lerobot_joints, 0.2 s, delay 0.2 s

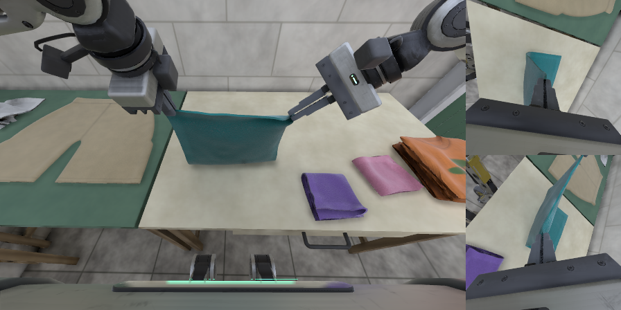R joints 92 67 -78 122 112 -63 96, 391 -135 1031, 15 62 -77, 62 54 57, 3. L joints 108 44 -83 128 88 -94 -7, 387 131 1045, 40 0 -92, 92 -1 40, 3. Torso joints 371. Base. Head 0 52. Camera 115 0 1237, 62 0 -79, 0 -100 0
{"right_j1.pos": 91.7, "right_j2.pos": 66.8, "right_j3.pos": -78.2, "right_j4.pos": 122.0, "right_j5.pos": 112.1, "right_j6.pos": -63.4, "right_j7.pos": 95.8, "right_grip.pos": 3, "left_j1.pos": 107.5, "left_j2.pos": 44.1, "left_j3.pos": -83.4, "left_j4.pos": 128.2, "left_j5.pos": 88.1, "left_j6.pos": -94.5, "left_j7.pos": -6.6, "left_grip.pos": 2, "t1.pos": 371.3, "forward.pos": 0.0, "left.pos": 0.0, "turn_left.pos": 0.0, "pan.pos": 0.1, "tilt.pos": 52.0}

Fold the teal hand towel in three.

{"right_j1.pos": 90.9, "right_j2.pos": 70.3, "right_j3.pos": -83.3, "right_j4.pos": 130.0, "right_j5.pos": 109.7, "right_j6.pos": -61.6, "right_j7.pos": 94.4, "right_grip.pos": 2, "left_j1.pos": 103.6, "left_j2.pos": 44.8, "left_j3.pos": -84.7, "left_j4.pos": 133.3, "left_j5.pos": 92.4, "left_j6.pos": -93.8, "left_j7.pos": -1.8, "left_grip.pos": 0, "t1.pos": 370.4, "forward.pos": 0.0, "left.pos": 0.0, "turn_left.pos": 0.0, "pan.pos": 0.1, "tilt.pos": 52.0}
